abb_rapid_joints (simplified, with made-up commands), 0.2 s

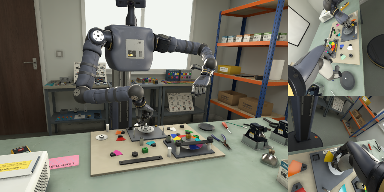R joints 19 21 -39 102 66 -97 -74, 346 -61 64, -4 -2 -100, -55 84 0, 10, tips 15 29 125, 15 64 125, 6 44 68, -10 41 61, -22 41 55. L joints 63 81 -83 119 102 -45 -44, 401 270 188, 0 0 -100, -34 94 0, 17, tips 17 -25 106, 17 -69 108, 6 -44 74, -10 -40 66, -22 -39 60. Torso joints 778. Base. Camera 1148 -489 444, -85 47 -24, 47 88 3
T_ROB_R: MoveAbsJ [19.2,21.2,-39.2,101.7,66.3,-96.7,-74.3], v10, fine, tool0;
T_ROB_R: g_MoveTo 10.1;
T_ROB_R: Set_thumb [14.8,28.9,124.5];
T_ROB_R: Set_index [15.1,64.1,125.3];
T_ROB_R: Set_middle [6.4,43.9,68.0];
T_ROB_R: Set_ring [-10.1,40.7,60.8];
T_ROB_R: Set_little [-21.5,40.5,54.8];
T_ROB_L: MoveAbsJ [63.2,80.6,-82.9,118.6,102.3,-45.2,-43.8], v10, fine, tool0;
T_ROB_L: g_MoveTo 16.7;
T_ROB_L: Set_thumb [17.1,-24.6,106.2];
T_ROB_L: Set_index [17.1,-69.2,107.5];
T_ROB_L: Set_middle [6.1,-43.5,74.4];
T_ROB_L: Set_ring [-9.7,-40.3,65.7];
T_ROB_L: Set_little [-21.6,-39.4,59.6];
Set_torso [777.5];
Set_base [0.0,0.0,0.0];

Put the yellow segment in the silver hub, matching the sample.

T_ROB_R: MoveAbsJ [19.4,21.1,-39.5,100.9,66.3,-96.9,-74.7], v20, fine, tool0;
T_ROB_R: g_MoveTo 0.0;
T_ROB_R: Set_thumb [15.1,34.6,123.4];
T_ROB_R: Set_index [15.7,59.2,124.1];
T_ROB_R: Set_middle [6.3,43.9,67.9];
T_ROB_R: Set_ring [-10.2,40.9,60.8];
T_ROB_R: Set_little [-21.1,40.5,54.6];
T_ROB_L: g_MoveTo 17.1;
T_ROB_L: Set_thumb [16.9,-24.4,106.8];
T_ROB_L: Set_index [16.4,-69.4,107.7];
T_ROB_L: Set_middle [6.1,-43.3,74.4];
T_ROB_L: Set_ring [-9.8,-40.4,65.1];
T_ROB_L: Set_little [-21.3,-39.6,59.8];
